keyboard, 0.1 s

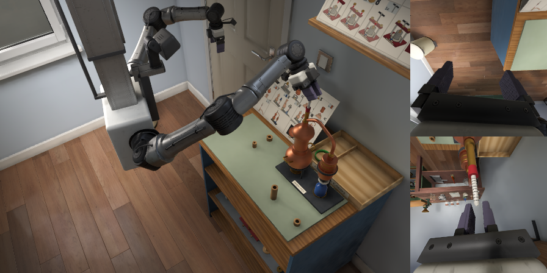R 326 789 913, 47 75 -46, 70 0 72, 19. L -12 925 1507, 0 100 0, 30 0 -95, 94. Base. Camera 2115, -6 73 68, 100 8 0

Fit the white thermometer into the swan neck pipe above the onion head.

R> a10 r9 s1 z40
